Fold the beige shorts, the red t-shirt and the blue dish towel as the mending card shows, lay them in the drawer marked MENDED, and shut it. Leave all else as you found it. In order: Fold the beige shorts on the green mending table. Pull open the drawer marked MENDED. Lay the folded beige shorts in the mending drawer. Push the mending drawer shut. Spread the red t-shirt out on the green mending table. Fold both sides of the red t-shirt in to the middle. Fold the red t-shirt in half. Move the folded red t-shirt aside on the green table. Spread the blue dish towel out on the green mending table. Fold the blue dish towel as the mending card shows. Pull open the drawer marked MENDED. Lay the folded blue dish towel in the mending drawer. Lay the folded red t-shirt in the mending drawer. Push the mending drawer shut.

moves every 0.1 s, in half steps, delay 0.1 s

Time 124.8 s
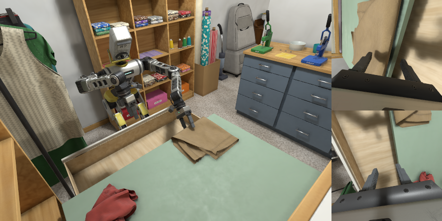C535 R450648447523596485558474423050e378618490 L524691465531570436458571556080e507645572

L500516500
L502516501
L500512500
hold
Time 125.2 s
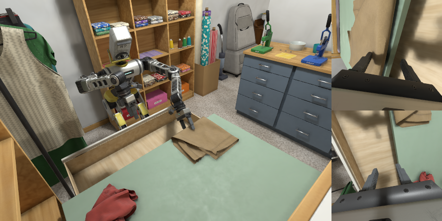C535 R450648447523596485558474423050e378618490 L524695465531570435458571556080e506647572

hold
hold
L500502500
L500504500
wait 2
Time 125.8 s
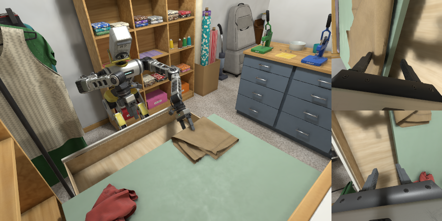C535 R450648447523596485558474423050e378618490 L524695465531570435458571556080e506647572

hold
L496502507
L490502515
L488500518
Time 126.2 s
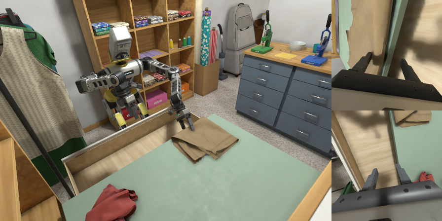C535 R450648447523596485558474423050e378618490 L524695466531570435458571556080e507647573

L485500519
L486502517
L486502517
L488502518
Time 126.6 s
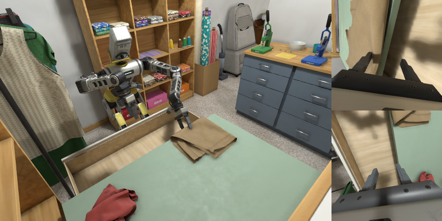C535 R450648447523596485558474423050e378618490 L521695470531569435458571556080e510646576

L486502517
L492500511
hold
hold
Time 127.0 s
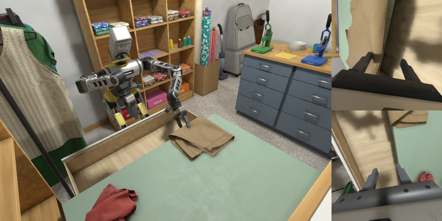C535 R450648447523596485558474423050e378618490 L519695473531570435458571556080e512646579

hold
hold
L503490495
L508478489502500501486
L514476483
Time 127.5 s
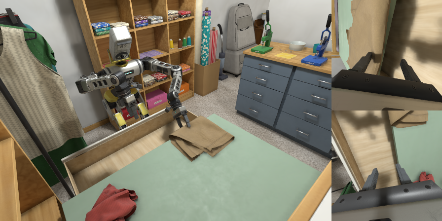C535 R450648447523596485558474423050e378618490 L520693472531570436457571556075e512645578

L515480481500500500469
L512484482
L510484485498500499480
L508486489
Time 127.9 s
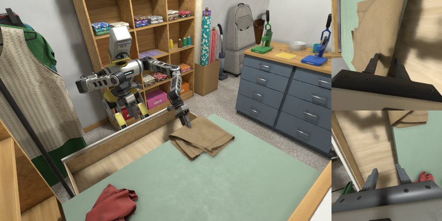C535 R450648447523596485558474423050e378618490 L522690468531570436458571556024e509644575

L507490492500500500500
L503494495
hold
hold
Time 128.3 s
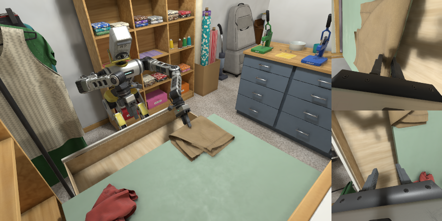C535 R450648447523596485558474423050e378618490 L523688467531570436457571556024e509644574

L500500500500500500490
L500500500500500500490
L502500501500500500493
L500500500500500500493
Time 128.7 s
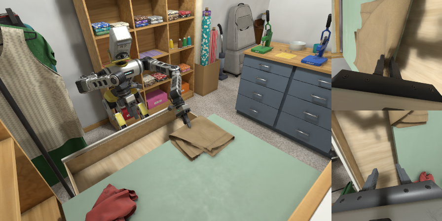C535 R450648447523596485558474423050e378618490 L523688467531570436457571556010e508643574

L500502500500500500495
L500502500500500500495
hold
hold
hold
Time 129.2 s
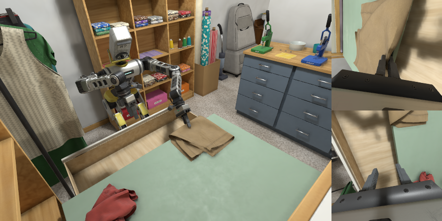C535 R450648447523596485558474423050e378618490 L523688467531570435458571556008e509643574

hold
L496484507
L492466511
L489452512
L489452512
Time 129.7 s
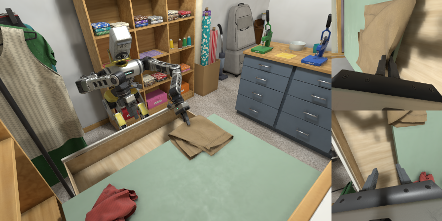C535 R450648447523596485558474423050e378618490 L522684468531570435458571556008e510642575

L489450512
L489450512
L490444510504500502500
L492440511505500503500
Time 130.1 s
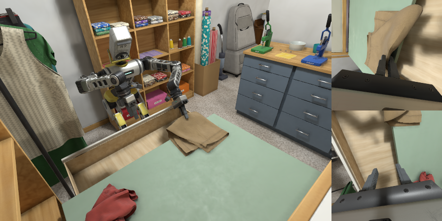C535 R450648447522596485558474423050e378618490 L520672471531571436457570557008e511635578

L490434510506500506500
L491430509506500506500
L491424509504500505500
L491422509505500503500
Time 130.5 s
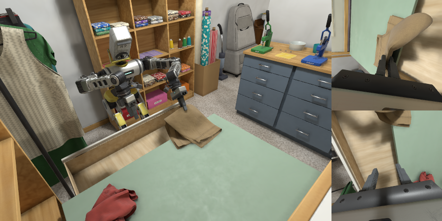C535 R450648447522596485558474423050e378618490 L518659473528574439455566560008e510629578

L493424510507500504500
L491426509507500504500
L491430509504500505500
L490436510504500505500
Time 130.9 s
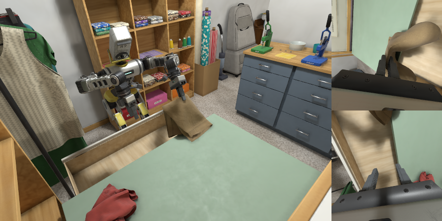C535 R450648447522596485558474423050e378618490 L516643475526577442453562562008e506621576

L490444510505500503500
L490454510505500503500
L489466512506500506500
L490478515506500506500
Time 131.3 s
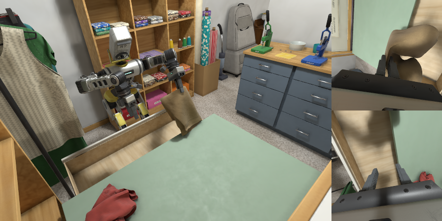C535 R450648447522596485558474423050e378618490 L514632477524581446451558565008e502615574

L487488516505500503500
L484496517505500503500
L483500518505500503500
L482500520504500505500
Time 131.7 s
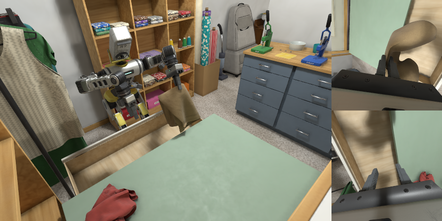C535 R450648447522596485558474423050e378618490 L511630480521583449449554567008e501613575

L481502522504500505500
L481502522504500505500
L487500516504500502500
hold
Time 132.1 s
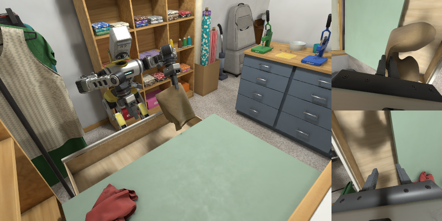C535 R450648447523596485558474423050e378618490 L507631485519585452448550569008e503613577

hold
hold
hold
hold
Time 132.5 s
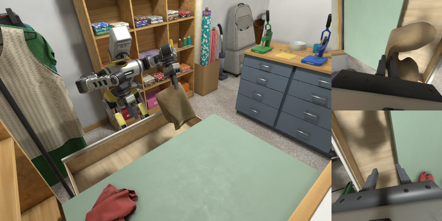C535 R450648447522596485558474423050e378618490 L507631485519586452448550569008e503612577

hold
hold
hold
hold
